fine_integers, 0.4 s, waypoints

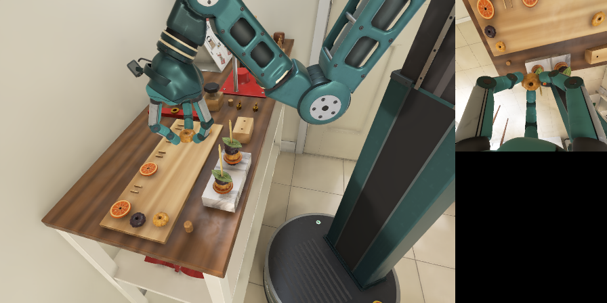R 442 -106 1043, 0 0 -100, -98 -19 0, 31, tips 0 -24 152, 21 12 152, -19 11 152. Base. Camera 478 296 1356, -20 -70 -69, -94 34 -7
44187,-10573,104308,24232,-19966,36,3090,0,-2437,15163,2137,1234,15166,-1923,1110,15164,0,0,0

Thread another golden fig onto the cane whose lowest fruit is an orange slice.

38588,-8086,103824,24232,-19956,32,1592,0,-1929,14965,1449,798,14875,-1185,704,14818,-21,0,1
